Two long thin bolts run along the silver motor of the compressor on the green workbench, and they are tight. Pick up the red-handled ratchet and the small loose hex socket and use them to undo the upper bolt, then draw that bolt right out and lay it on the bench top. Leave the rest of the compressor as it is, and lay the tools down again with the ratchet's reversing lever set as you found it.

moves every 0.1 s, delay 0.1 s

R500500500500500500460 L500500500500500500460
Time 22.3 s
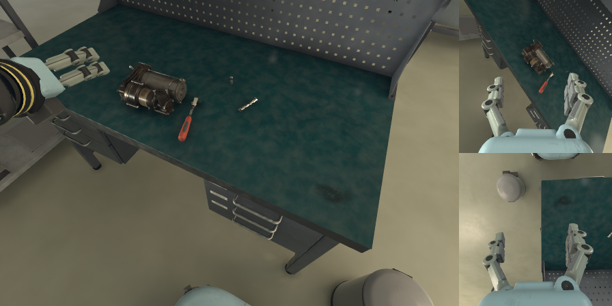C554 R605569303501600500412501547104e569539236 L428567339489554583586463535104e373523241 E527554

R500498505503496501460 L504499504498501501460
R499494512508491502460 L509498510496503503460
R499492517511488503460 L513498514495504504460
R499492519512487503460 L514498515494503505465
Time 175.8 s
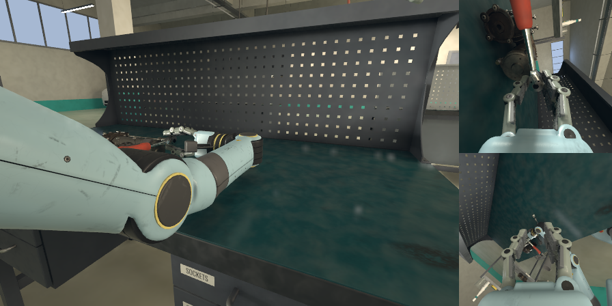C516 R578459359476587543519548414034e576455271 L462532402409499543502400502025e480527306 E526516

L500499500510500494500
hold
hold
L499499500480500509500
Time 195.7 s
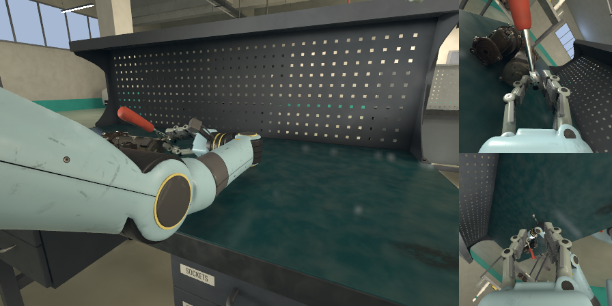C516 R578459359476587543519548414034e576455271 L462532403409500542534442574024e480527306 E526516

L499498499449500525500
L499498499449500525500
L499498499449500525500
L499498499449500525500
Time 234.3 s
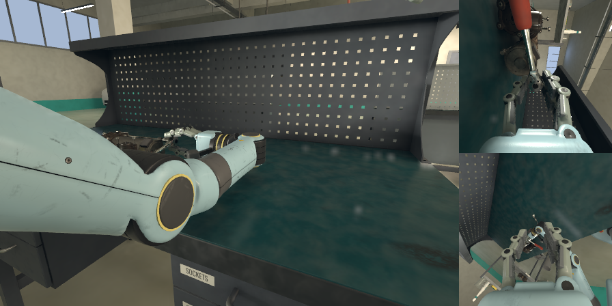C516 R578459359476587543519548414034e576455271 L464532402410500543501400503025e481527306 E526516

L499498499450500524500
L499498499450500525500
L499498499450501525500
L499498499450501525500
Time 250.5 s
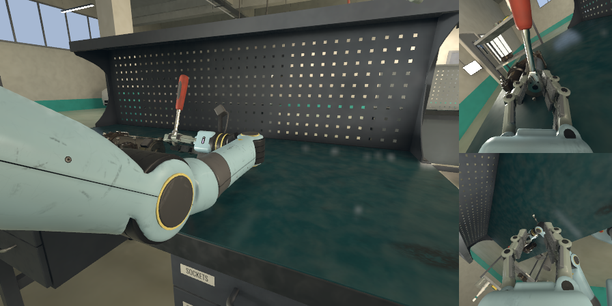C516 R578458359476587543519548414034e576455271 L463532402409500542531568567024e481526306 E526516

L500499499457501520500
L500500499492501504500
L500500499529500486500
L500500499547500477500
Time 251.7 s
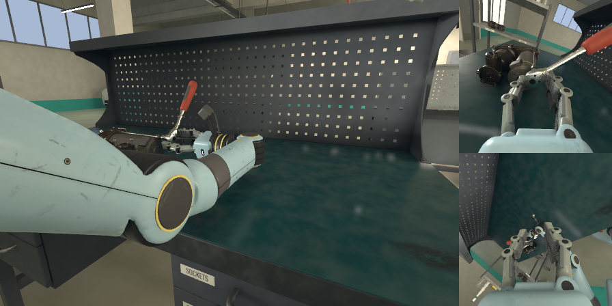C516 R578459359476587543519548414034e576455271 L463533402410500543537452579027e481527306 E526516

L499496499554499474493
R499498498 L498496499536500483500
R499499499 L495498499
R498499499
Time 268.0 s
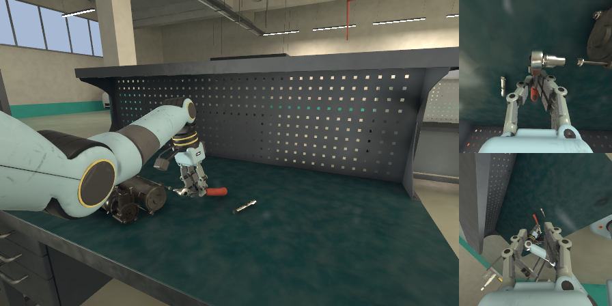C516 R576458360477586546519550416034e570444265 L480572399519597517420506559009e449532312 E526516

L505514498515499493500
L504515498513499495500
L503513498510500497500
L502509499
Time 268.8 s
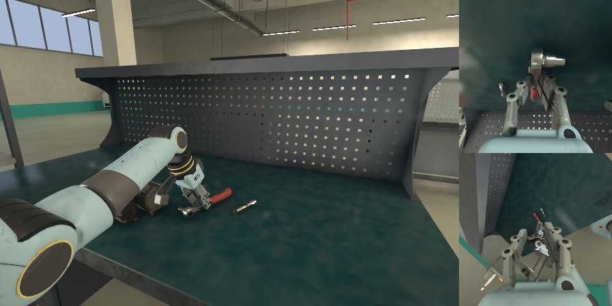C516 R576458360477586546519550416034e570444265 L483580399528588538420500560009e443544302 E526516

hold
L500499499500500500510
L500499499500500500507
hold
hold
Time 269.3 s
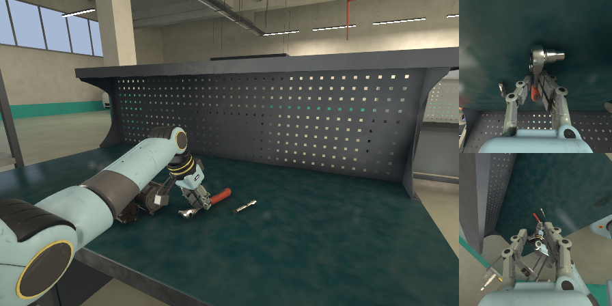C516 R576458360477586546519550416034e570444265 L483580399528588538420500560016e443544302 E526516

L500494500
L500486500
L499482499497500502500
L496486496492500506500
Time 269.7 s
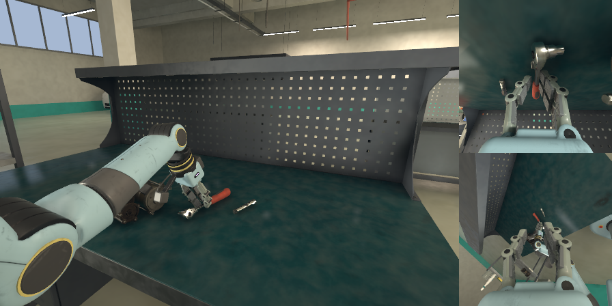C516 R576458360477586546519550416034e570444265 L483577399528589537420500560016e444543303 E526516

L495492494489500509500
L495497494487500509500
L495499493487500510500
L494499493487500510500
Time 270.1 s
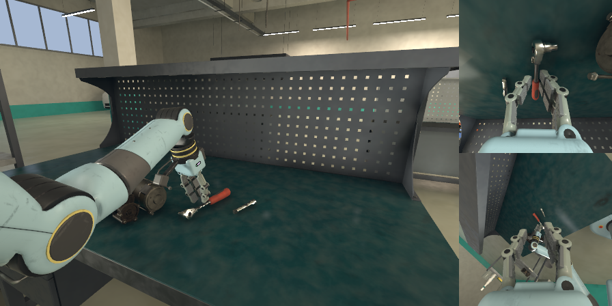C516 R576458360478586546519550416034e570444265 L481574397517596522420500559016e450535310 E526516

L494499493486500510500
L494499493486500510500
L497498494490500508500
L499498497
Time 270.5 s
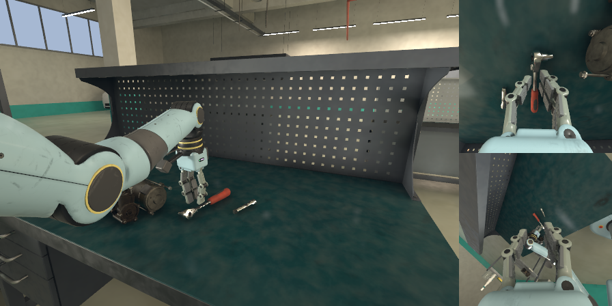C516 R576458360478586546519550416034e570444265 L478574394503600502419501559016e457525316 E526516

L499499499499500501500
hold
hold
L499503500
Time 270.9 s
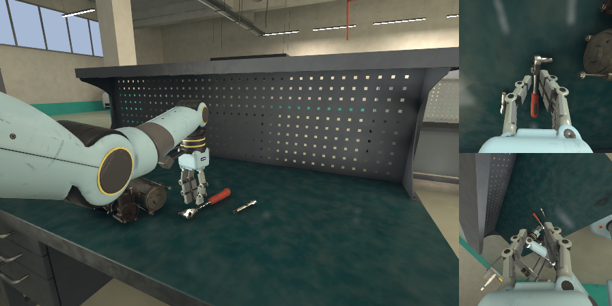C516 R576458360477586546519550416034e570444265 L478574393501600500419501559016e457524316 E526516

L497507500
L497508500
L499506500
L501504499
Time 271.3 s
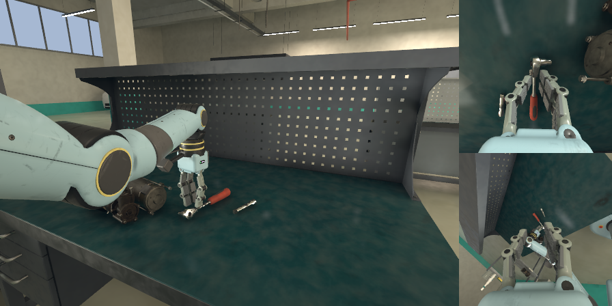C516 R576458360477586546519550416034e570444265 L477576394501600500419501559016e457524316 E526516

L502503498
L502503498
L501503498
L500504499
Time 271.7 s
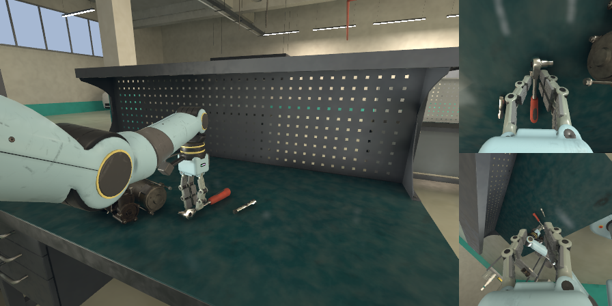C516 R576458360477586546519550416034e570444265 L478578393501600500419501559017e457525316 E526516

L500504500
L500506500
L499506500
L499506500
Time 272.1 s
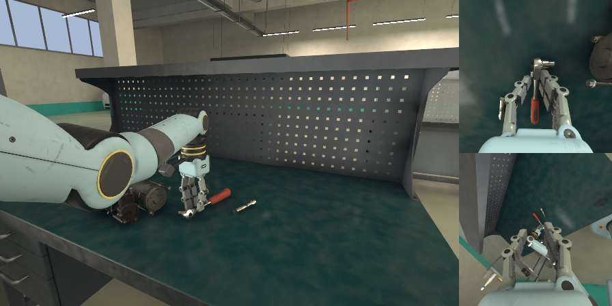C516 R576458360477586546519550416034e570444265 L478579393501600500419501559018e458525316 E526516

hold
hold
hold
hold
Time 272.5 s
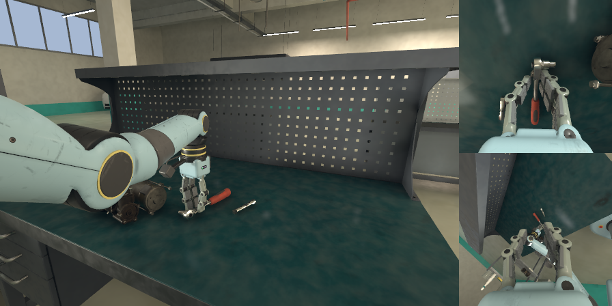C516 R576458360477586546519550416034e570444265 L479579393501600500419501559018e458525316 E526516

hold
hold
hold
L498501500
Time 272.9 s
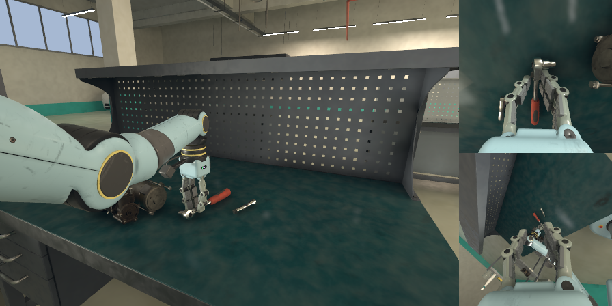C516 R576458360477586546519550416034e570444265 L479579393501600500419501559018e458525316 E526516

L498499500500500501503
L498497500
L499497499
L500496499
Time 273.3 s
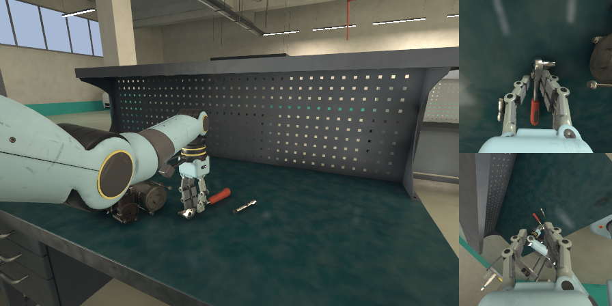C516 R575458360477586546519550416034e570444265 L478579393500600500419500559021e458525316 E526516

L500496499
hold
hold
L500499500500500500492
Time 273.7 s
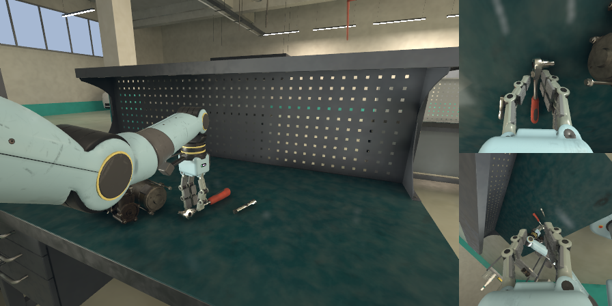C516 R576458360477586546519550416034e570444265 L478578393500600500419500559021e458525316 E526516

hold
hold
hold
hold
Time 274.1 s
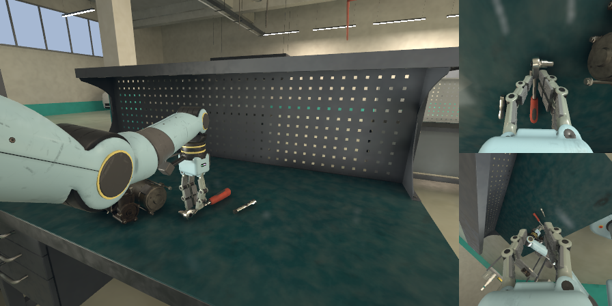C516 R576458360477586546519550416034e570444265 L478578393500600500419500559013e458525316 E526516

hold
L500501499
L500503499
L500505499
L499506500
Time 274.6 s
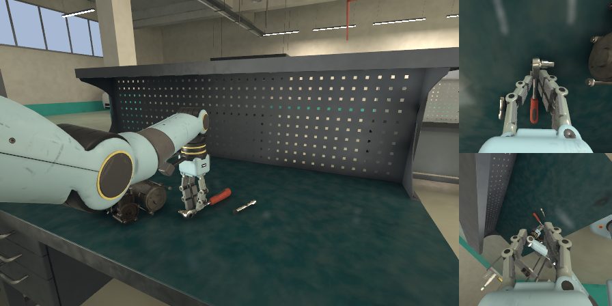C516 R576458360477586546519550416034e570444265 L478578393500600500419500559014e458525316 E526516

L499506500500500500497
L498507501500500500508
L498508501
L498509501
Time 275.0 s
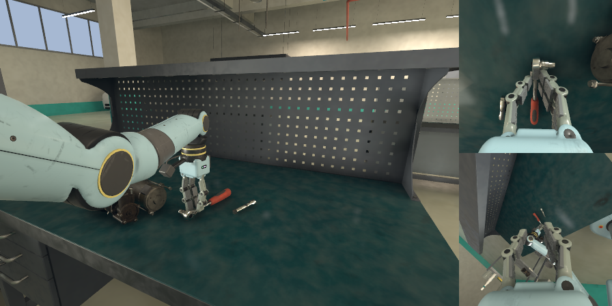C515 R576458360477586546519550416034e570444265 L478579393501600500419501559014e458524316 E526516

hold
hold
hold
hold
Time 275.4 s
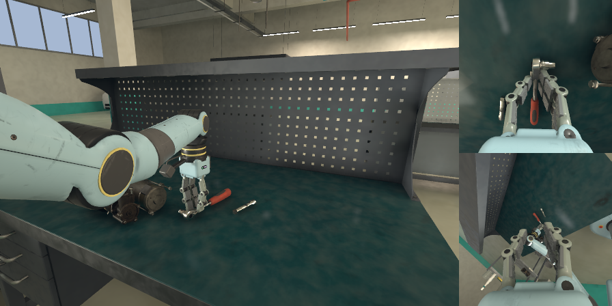C515 R576458360477586546519550416034e570444265 L478579393501600500419501559014e458524316 E526516

hold
hold
L497507500
hold
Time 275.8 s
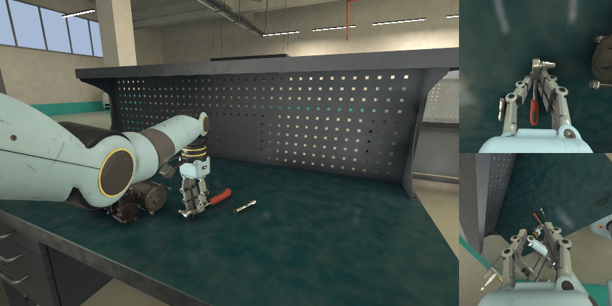C515 R576458360477586546519550416034e570444265 L479579393501600500419501559014e458525316 E526516

hold
hold
hold
L497506500
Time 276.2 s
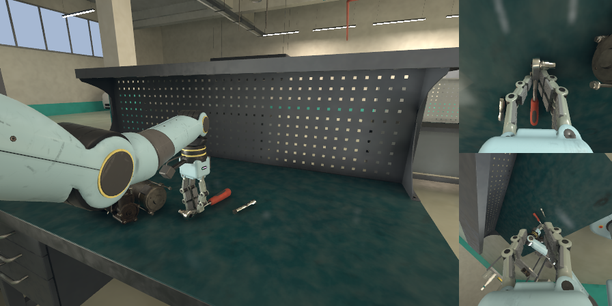C515 R576458360477586546519550416034e570444265 L478580393501600500419501559014e458525316 E526516

hold
hold
L498506500499500502500
L499506501497500503500
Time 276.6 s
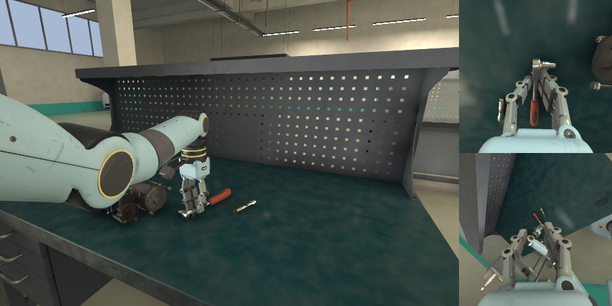C516 R576458360477586546519550416034e570444265 L478580393500600499419501559014e458524316 E526516

L499506501496500504500
L499506501496500503500
L498507501
L498507501
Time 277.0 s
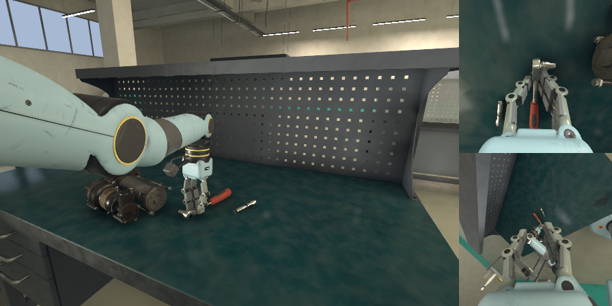C515 R576458360477586546519550416034e570444265 L479581393497600494419501559014e462515320 E526516

hold
hold
L498504501
L498501501
L498500501
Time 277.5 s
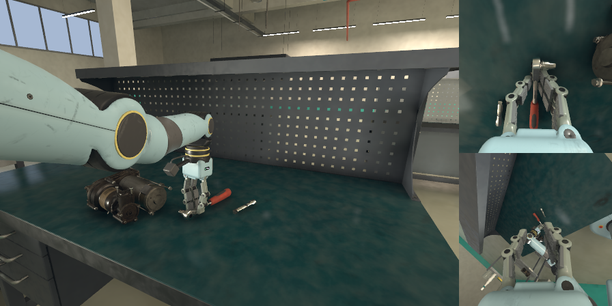C515 R576458360477586546519550416034e570444265 L479581393497600493419501559014e462515320 E526516

L498498501500500501510
L499497500500500501508
L500495500501501500500
L499488500504502497500
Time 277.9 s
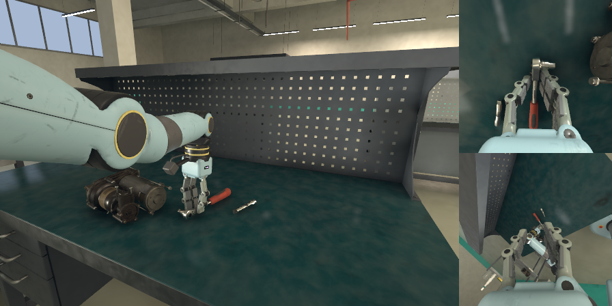C516 R576458360477586546519550416034e570444265 L478580393496600493419501559022e461515320 E526516

L498479499507504496500
L495479498507510497500
L494483499505515499500
L494487500504517501500
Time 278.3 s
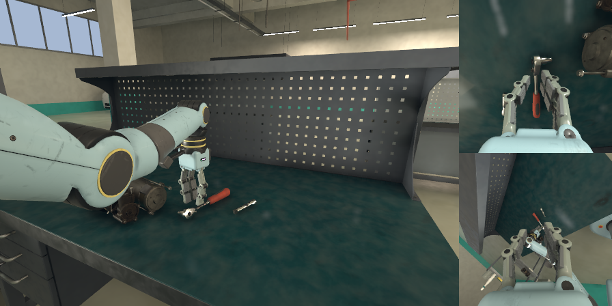C516 R576458360477586546519550416034e571444265 L477572393500600503426498567022e456527315 E526516

L494488500503517501500
L493488499503517501500
L493488499504517501500
L494489500504517502500
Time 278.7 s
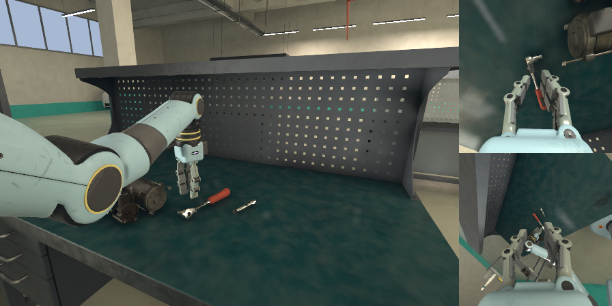C516 R576458360477586546519550416034e570444265 L474567393499600508446493584022e453530313 E526516

L494488500504517502500
L493489500504517501500
L493491500504517501500
L493493500504517501500
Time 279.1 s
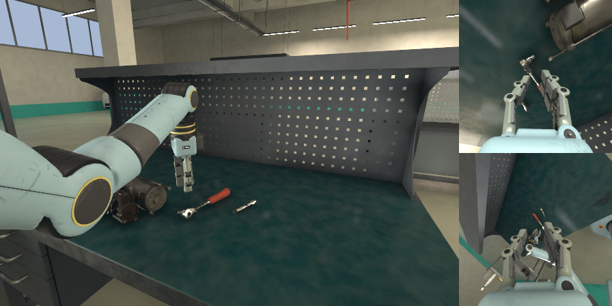C516 R576458360477586546519550416034e570444265 L471562393500599515469486594022e450532312 E526516

L493495500504517500500
L492497500504517500500
L491498501504517500500
L491500501504517500500
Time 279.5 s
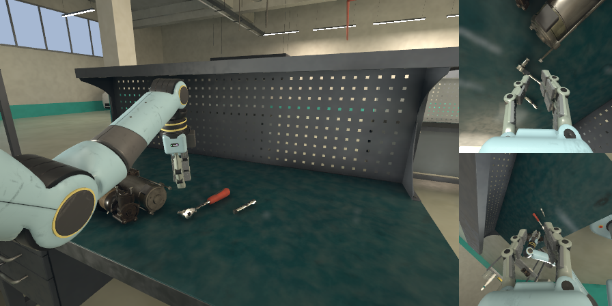C516 R575458360477586546519550416034e570444265 L468561393504598520494480598022e444535310 E526516

L491500501505517499500
L491500500505517499500
L491500500505517500500
L492500500505517500500
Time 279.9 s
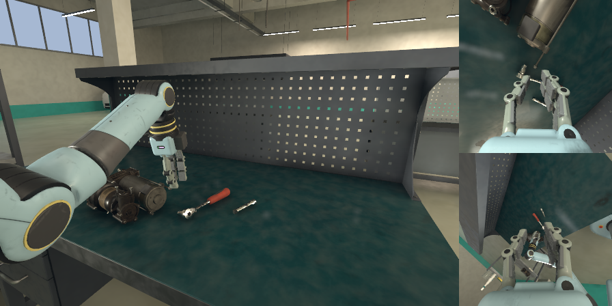C516 R575458360477586546519550416034e570444265 L465561394510596526519473594022e437537308 E526516

L492500500505516499500
L491500501505516499500
L491500500505517500500
L492500500505517500500
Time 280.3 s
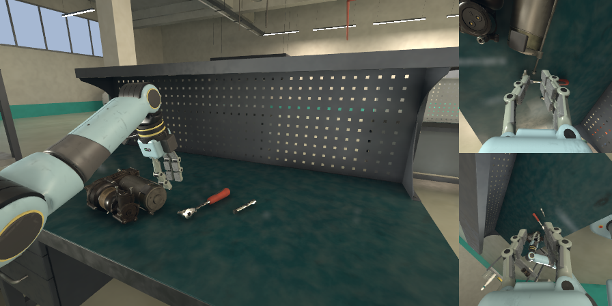C516 R575458360477586546519550416034e570444265 L461561394517594529541466585022e429538306 E526516

L492500500504516500500
L495500500502510500500
hold
hold
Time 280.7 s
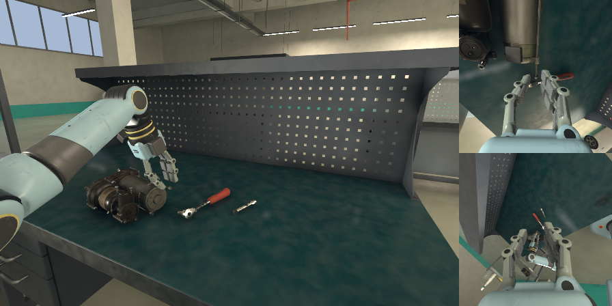C516 R575458360477586546519550416034e570444265 L458561394522593530556463574022e425538306 E526516

hold
L501504501500498499500
L502509503499496498500
L503510503499497499500
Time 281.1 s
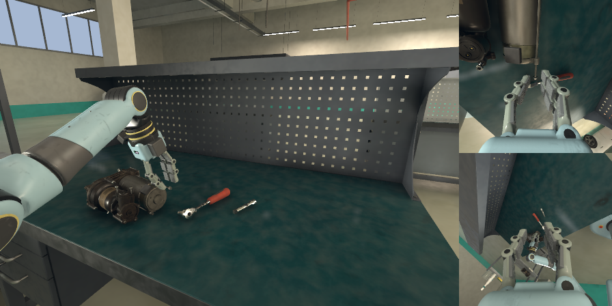C516 R576458360477586546519550416034e570444265 L459563395523593530554462576022e426538306 E526516

L503507502
L501505501
L500503500
hold
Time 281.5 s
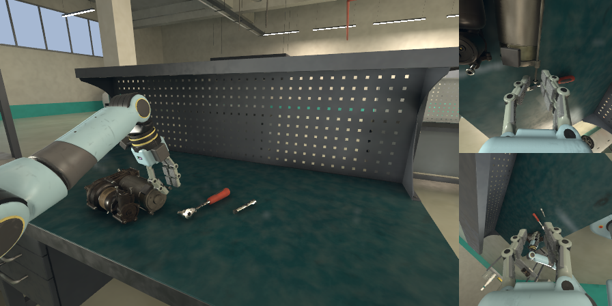C516 R575458360477586546519550416034e570444265 L460566396523593530553462576022e427538306 E526516

hold
L500499500500500500478
hold
hold
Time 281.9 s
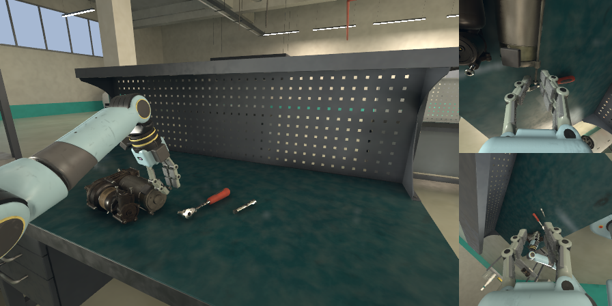C516 R576458360477586546519550416034e570444265 L460566396523593530553462576009e427538306 E526516

hold
hold
hold
hold
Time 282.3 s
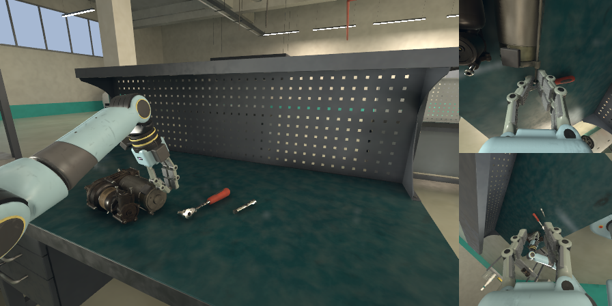C516 R576458360477586546519550416034e570444265 L460566396523593530553462576007e427538306 E526516

hold
L502499497
L505499495
L509500493
L512499491
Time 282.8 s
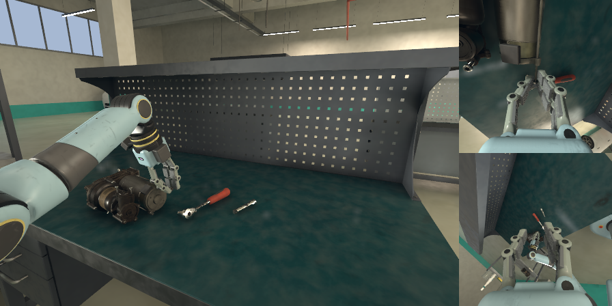C516 R576458360477586546519550416034e570444265 L462566394523593530553462576007e428539305 E526516

L513499489
L513499489
L512500490
L511500491
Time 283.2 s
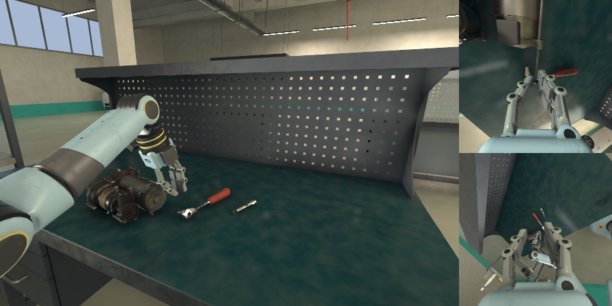C516 R576458360477586546519550416034e570444265 L467566390523593530553462576007e430542303 E526516

L507499495
hold
hold
hold
L505500495
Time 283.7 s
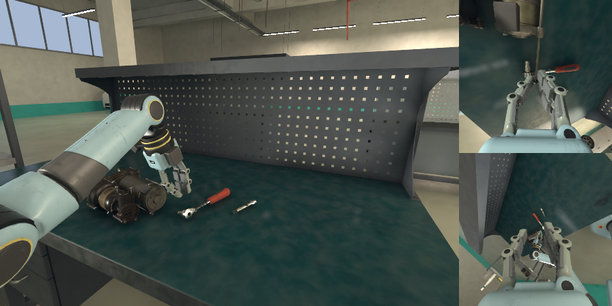C516 R576458360477586546519550416034e570444265 L469566389523593530553463576007e431543302 E526516

L511500491
L516500488
L517499487
L518499486
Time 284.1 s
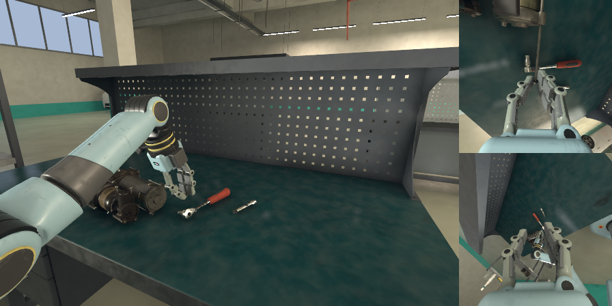C516 R576458360477586546519550416034e570444265 L474566385523593530553462576007e435546300 E526516

L517499486
L516500487500500500500
L514500489
L513499490
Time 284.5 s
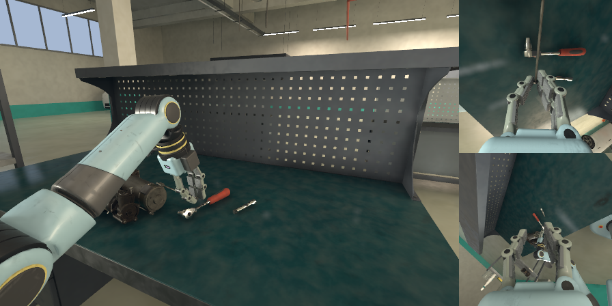C516 R576458360477586546519550416034e570444265 L481566380523593530553462576007e440549296 E526516

L512499491
L512499491
L512500491
L513500490
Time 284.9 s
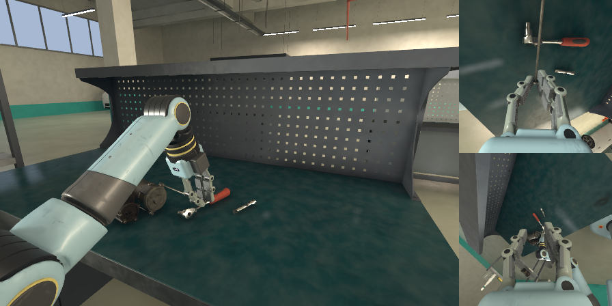C516 R576458360477586546519550416034e570444265 L487566376523593530553462576007e445551294 E526516

L513499490
L508499493
hold
hold
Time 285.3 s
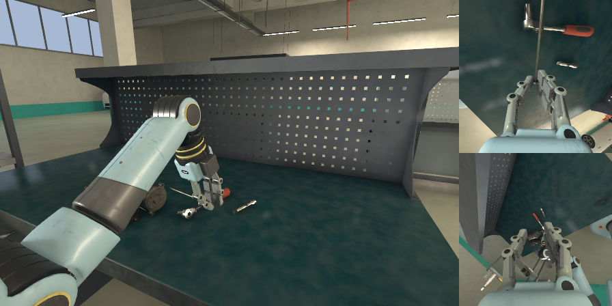C516 R576458360477586546519550416034e570444265 L491566373522593530553462576007e448552292 E526516

hold
L517505498496497502500
L535510496492494504500
L544512495491492506500
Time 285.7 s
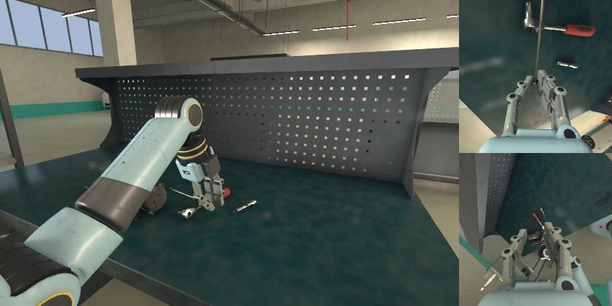C516 R575458360478586546520550416034e571444265 L495568372520594527551466579007e457551293 E526516

L543511495491492506500
L542511494491492505500
L540511494491493505500
L534514495492495504500
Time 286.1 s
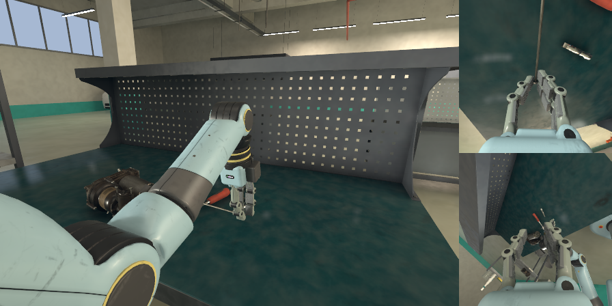C516 R575458360478586546519550416034e570444265 L513573371510598515543483589007e476542295 E526516

L526515496494496503500
L515516496496498502500
L507515497498499501500
L503512498
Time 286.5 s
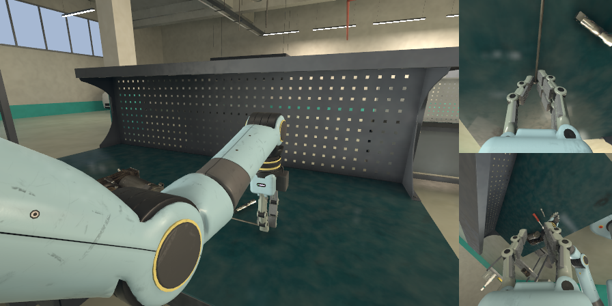C516 R576458360478586546519550416034e570444265 L523580369504600506540492592007e482537297 E526516

L501508499
hold
hold
L499500500500500500510
